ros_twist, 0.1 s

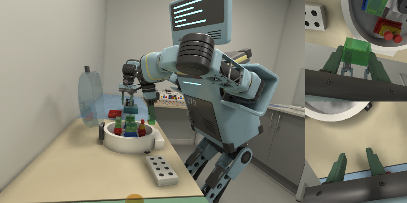R 452 -254 171, 0 0 -100, 99 -16 0, 41. L 383 37 169, -21 4 -98, -16 -99 -1, 51. Base. Camera 640 729 366, -34 -93 -17, -94 33 10

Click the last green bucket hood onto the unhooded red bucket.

right_twist: {linear: {x: 0.000, y: 0.000, z: 0.000}, angular: {x: 0.00, y: 0.00, z: 0.00}}
right_gripper: {position: 0.041}
left_twist: {linear: {x: 0.045, y: -0.205, z: 0.076}, angular: {x: 0.00, y: 0.00, z: 0.00}}
left_gripper: {position: 0.045}
cmd_vel: {linear: {x: 0.000, y: 0.000}, angular: {z: 0.00}}
